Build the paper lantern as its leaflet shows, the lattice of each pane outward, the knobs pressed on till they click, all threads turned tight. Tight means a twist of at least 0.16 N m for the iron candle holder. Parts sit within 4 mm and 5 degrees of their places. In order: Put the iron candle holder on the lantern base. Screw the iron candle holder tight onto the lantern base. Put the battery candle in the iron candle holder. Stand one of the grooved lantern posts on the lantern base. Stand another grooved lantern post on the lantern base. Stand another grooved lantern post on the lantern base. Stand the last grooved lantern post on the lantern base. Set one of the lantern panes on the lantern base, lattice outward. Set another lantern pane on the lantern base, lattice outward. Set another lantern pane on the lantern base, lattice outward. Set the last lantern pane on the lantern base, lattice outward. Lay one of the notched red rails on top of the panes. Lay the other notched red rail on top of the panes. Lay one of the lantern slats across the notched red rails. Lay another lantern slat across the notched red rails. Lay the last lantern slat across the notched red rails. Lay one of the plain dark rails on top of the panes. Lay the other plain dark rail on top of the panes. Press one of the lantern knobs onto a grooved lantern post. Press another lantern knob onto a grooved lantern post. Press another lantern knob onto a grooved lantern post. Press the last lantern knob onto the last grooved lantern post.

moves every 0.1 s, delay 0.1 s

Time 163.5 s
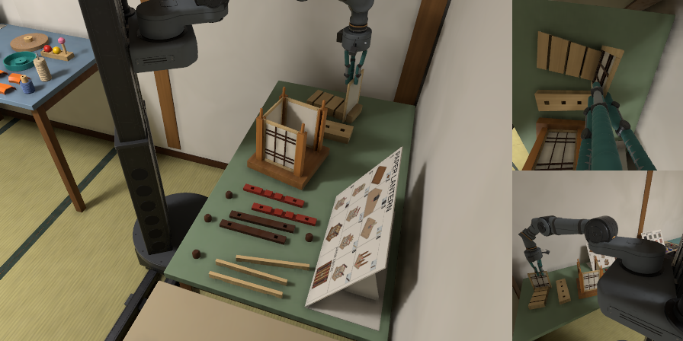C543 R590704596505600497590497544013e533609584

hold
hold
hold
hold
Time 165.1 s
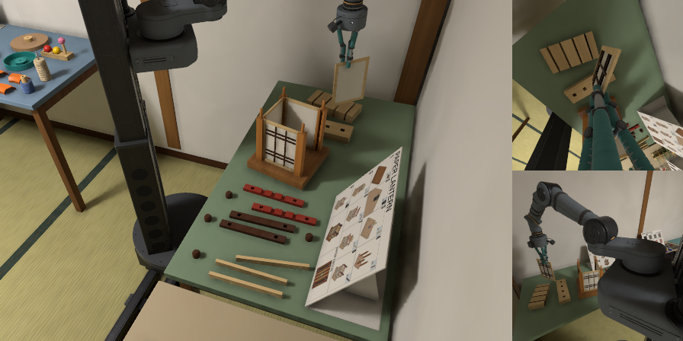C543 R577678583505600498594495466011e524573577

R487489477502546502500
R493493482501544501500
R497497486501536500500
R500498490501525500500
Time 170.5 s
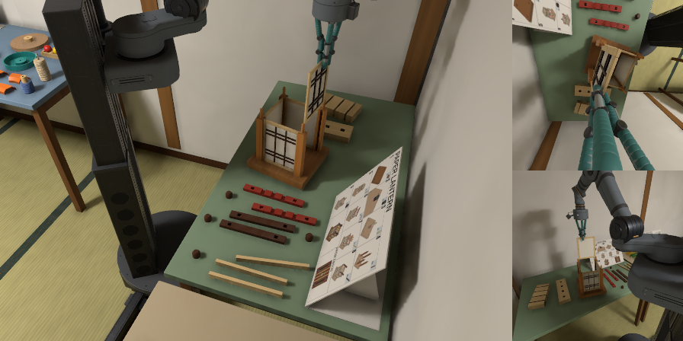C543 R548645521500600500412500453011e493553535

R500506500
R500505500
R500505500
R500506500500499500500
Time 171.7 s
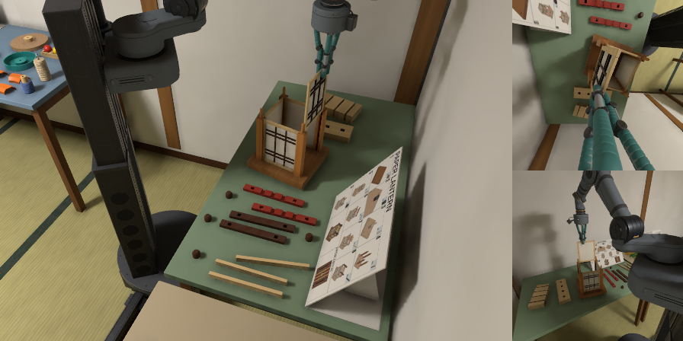C543 R548652522500600500412500452011e495555534

R500503500
hold
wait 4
R501500500
hold
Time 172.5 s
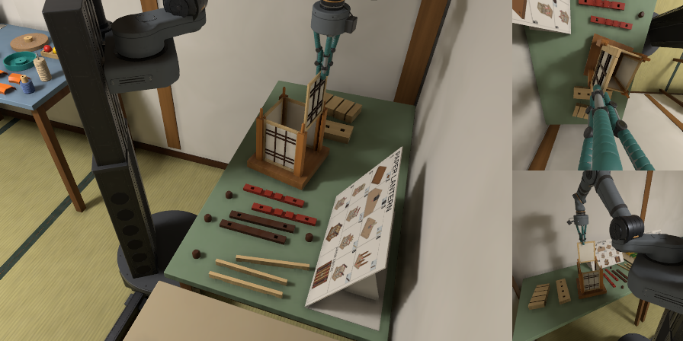C543 R548653522500600500412500452011e495555534

hold
hold
R500511500
R500522500
R500530500e508515501
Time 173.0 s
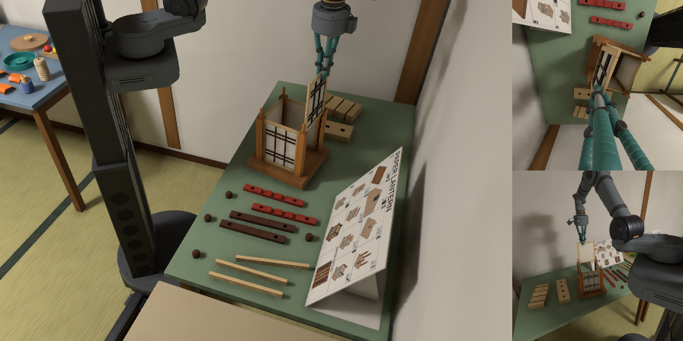C543 R548656522500600500412500452011e497557534

R500533500
R500535500
R500534500
R500535500
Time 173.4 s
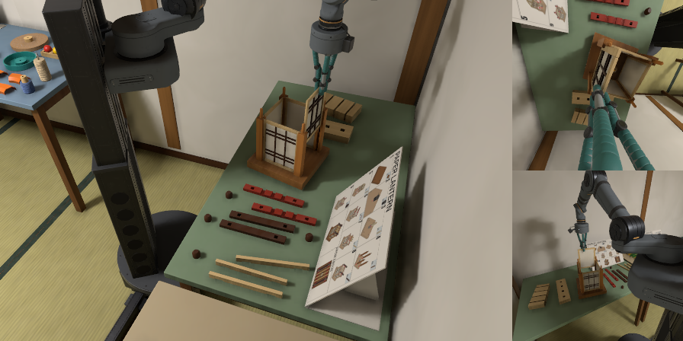C543 R548671522500600500412500452011e501565534

R501535500
R500535500
R500534500
R500530500
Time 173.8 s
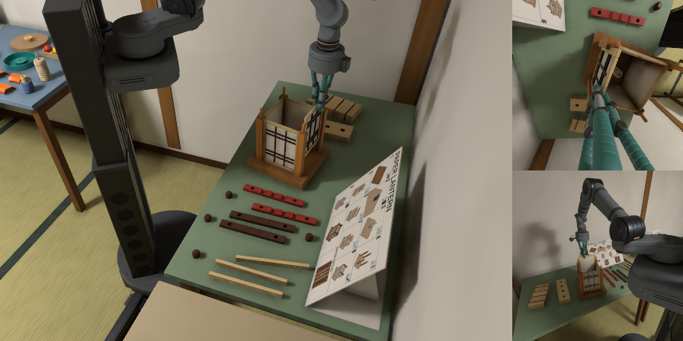C543 R548686521499600500412500452011e506573533

R501524500
R500517500
R500511500
R500505500
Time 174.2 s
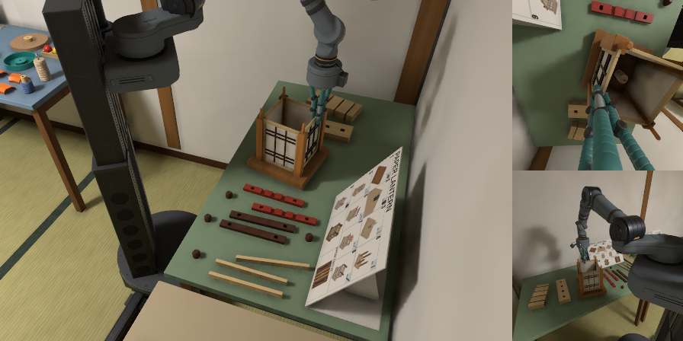C543 R548695522500600500412500452011e508579532

hold
R500501499
hold
R501501499500500500515
hold
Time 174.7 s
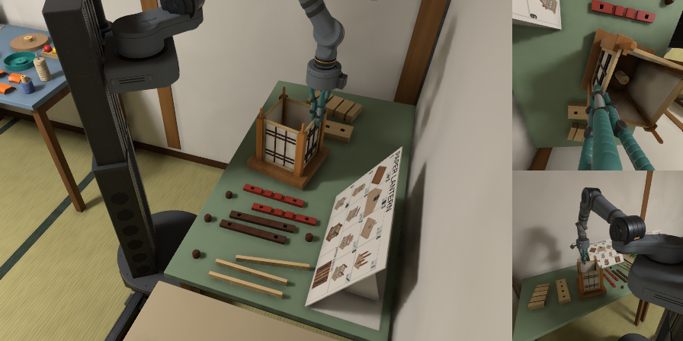C543 R548696522500600500412500452011e509579532

hold
hold
hold
hold
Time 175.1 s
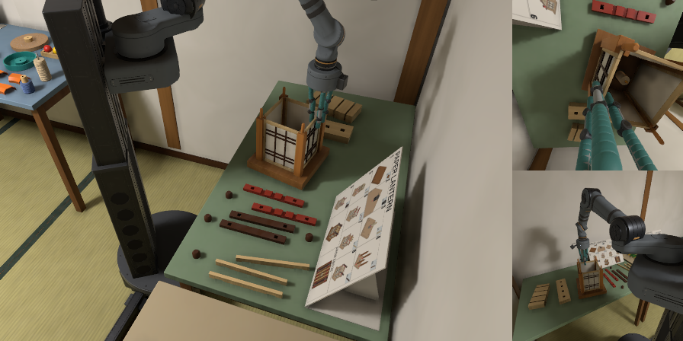C543 R548696521500600500412500452026e509579532

hold
hold
R499490500
R500479499500500500503
R502472495500499500500
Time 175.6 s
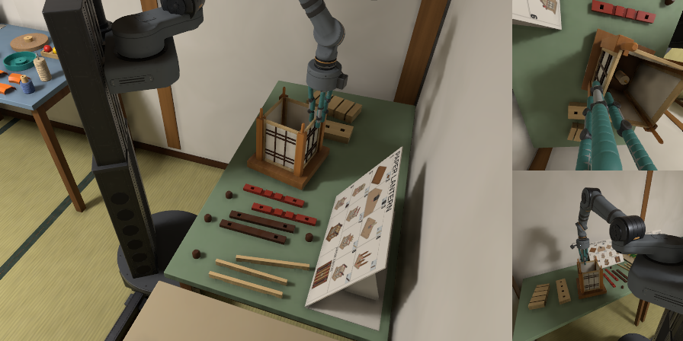C543 R548693521500600500412500452026e507576532

R504472488500496500506
R511481472500491500500
R517491456500487501505
R514504446501484501500
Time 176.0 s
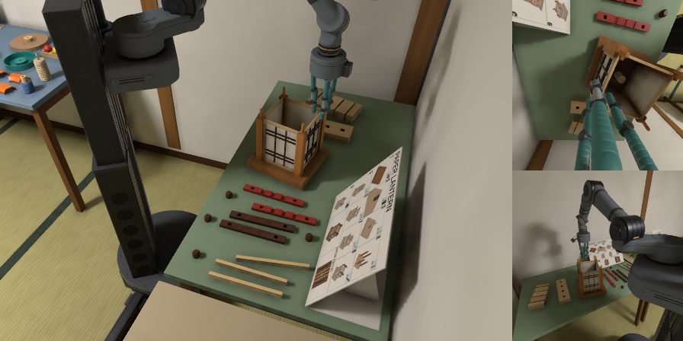C543 R551683513500600499417500444034e508573525

R505514445501483500506
R489522449500485499500
R475528457500488499506
R465533465500489500500
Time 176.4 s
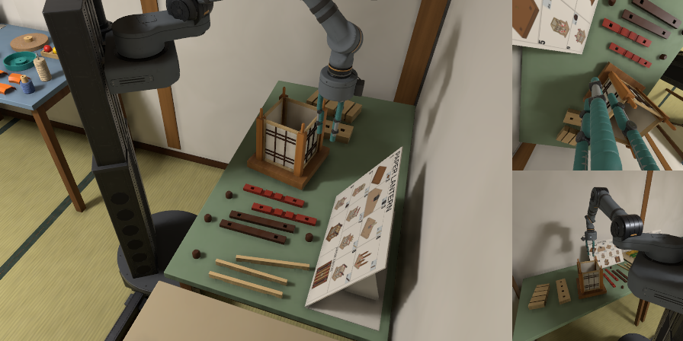C543 R550690491500600500432500427043e509578509

R461535471500490500506e488514477
R459537479499490499500e487515481
R456538488499489500500
R454539498500488500500
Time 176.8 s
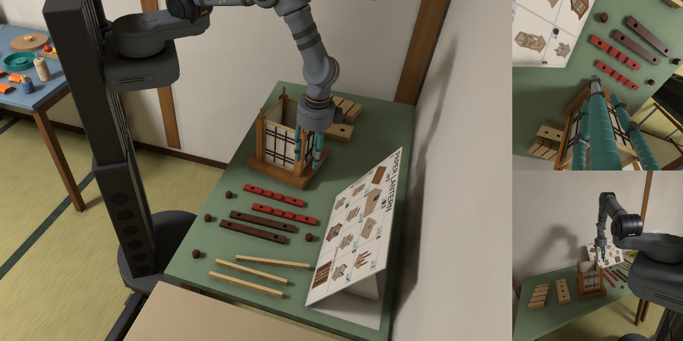C543 R533706480500600501444500417051e505585499

R456539505500488500500
R461542508499489500500
R469543508499491500500
R481537505500495501500
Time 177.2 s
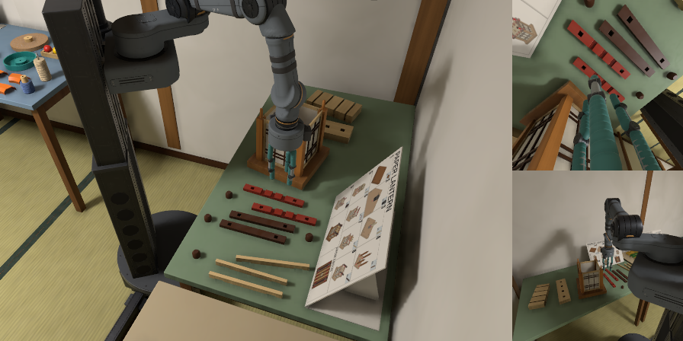C543 R515724482500600500459500409051e501595494

R493528501500498501500
R499515499
R500505500
hold
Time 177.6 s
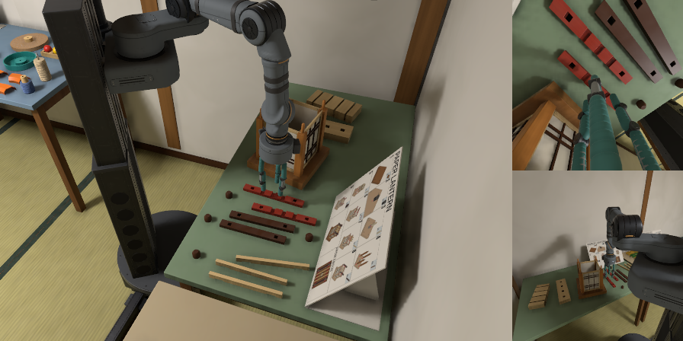C543 R512734482500600500462500407051e502602492

hold
R499509500
R498518499500500499500
R499521499
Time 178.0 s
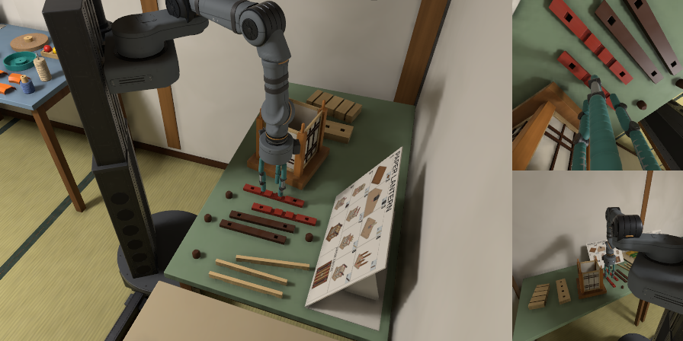C543 R512736483500600500462500407051e502606492

R499519500
R500513500
R500507500
hold
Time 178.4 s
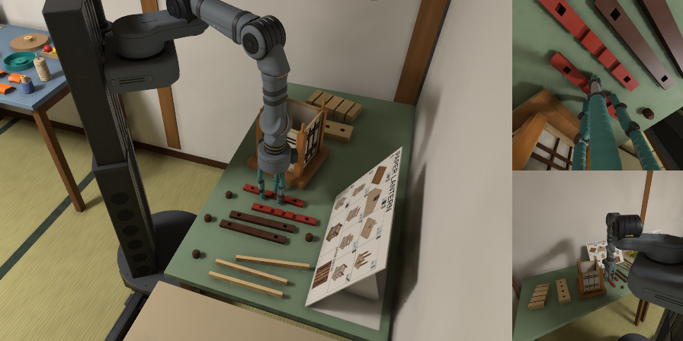C543 R512743482500600500462500407051e502611491

R500501500
hold
R500500500500500500460
R500500500500500500460
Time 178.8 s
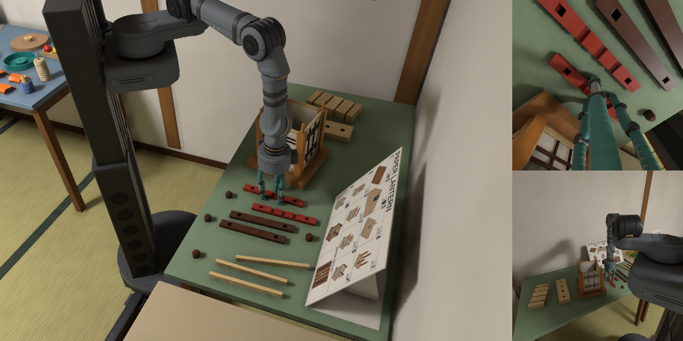C543 R512744482500600500462500407050e502612491

R500500500500500500460
R500500501500500500460
R500500500500500500463
R499500500
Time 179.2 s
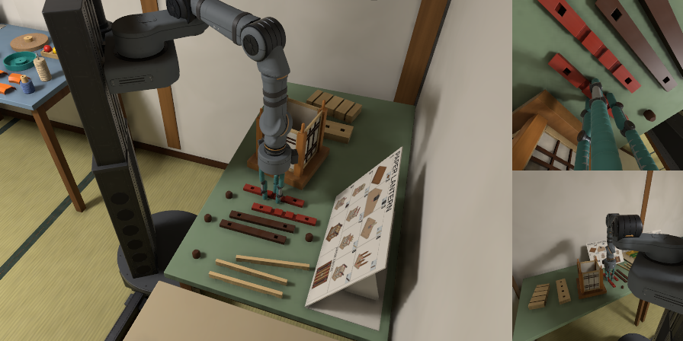C543 R512744482500600500462500407036e502612491

hold
hold
hold
hold
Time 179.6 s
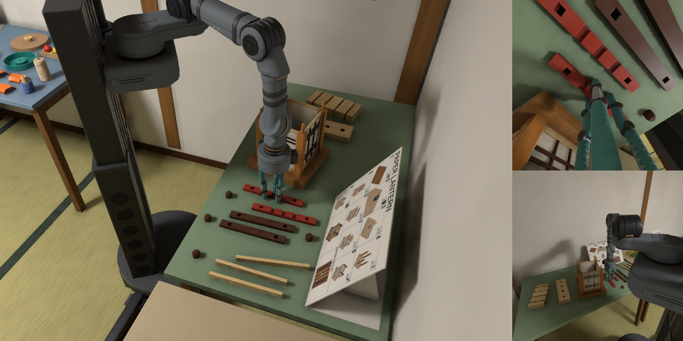C543 R511744482500600500462500407035e502612491

R499488501
R497474503500499500500
R492460506500496500500
R486451510500494501500
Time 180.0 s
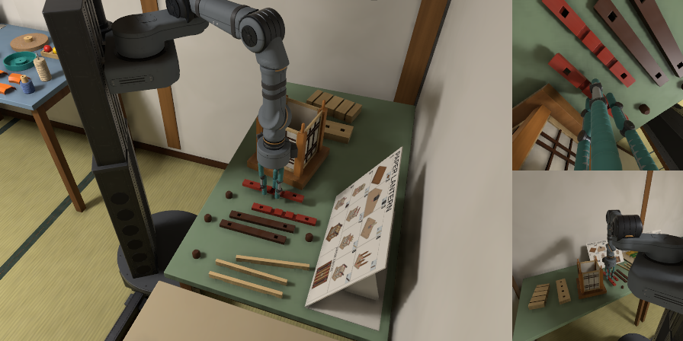C543 R510733484501600500465500406035e500601492

R482445513500493501500
R481444515501492501500e479446518
R480444516501491501500
R480445517501489501500
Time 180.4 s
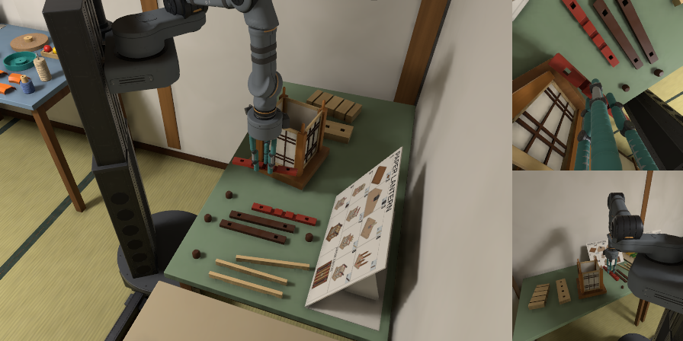C543 R502709489501600499476500403035e491578500

R483445519500486501500
R487445521501483501500
R494446526501477502500
R502450532500470502500
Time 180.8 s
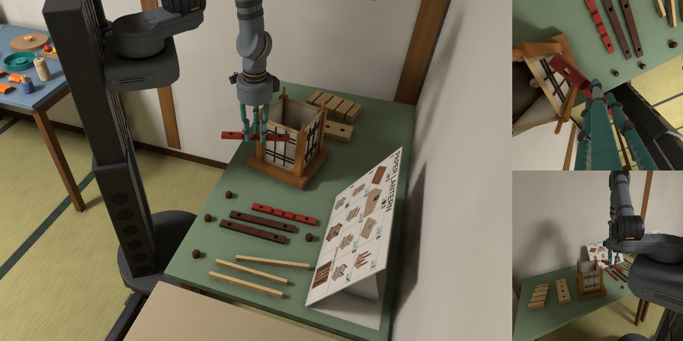C543 R497686498501600500502500400035e481556514

R513460539500462501500
R522469545501458501500
R526479550501459501500
R527488553500461500500
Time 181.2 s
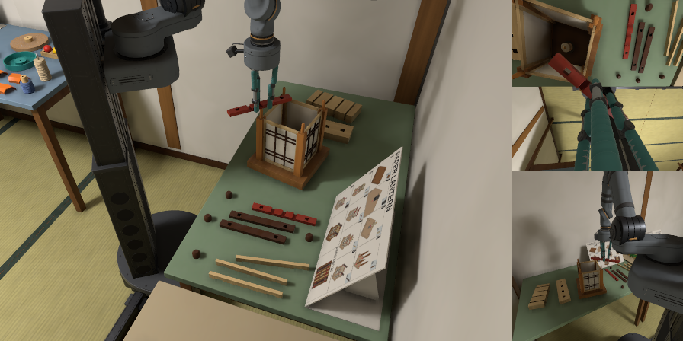C543 R505671517500600499556500417035e477547532

R525500553501466500500
R521510548501471500500
R514519530501482499500
R507523512501493499500
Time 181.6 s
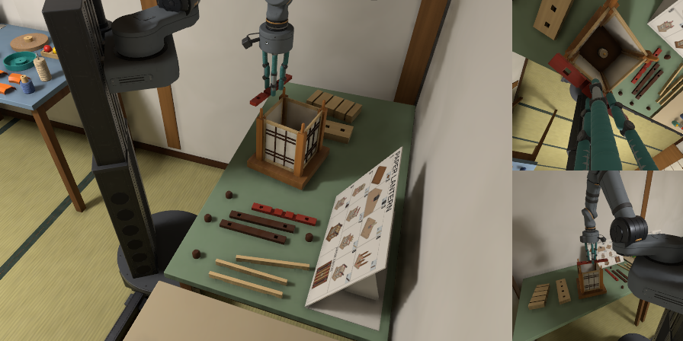C543 R513675536499600499585500447035e483550543

R502515502
R500505500
hold
hold
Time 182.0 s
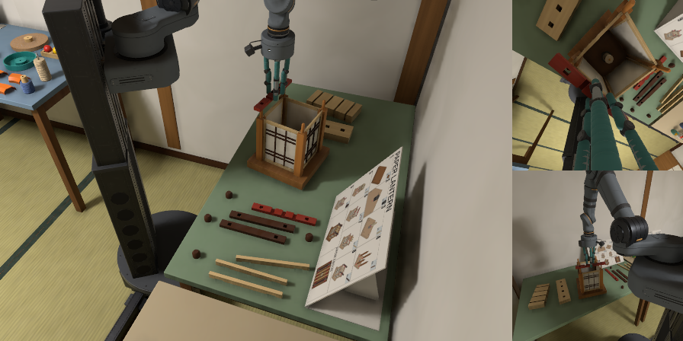C543 R513679536500600500585500447035e486552543

hold
R500502500
R500504501
R499506501
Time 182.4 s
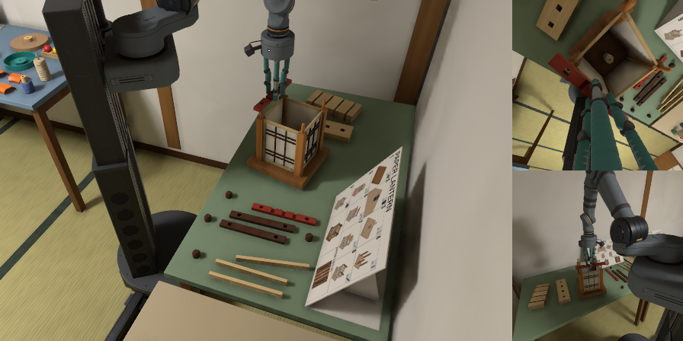C543 R513680536500600500585500447035e486553543

R500506501
R500505500
R500505500
R500506500
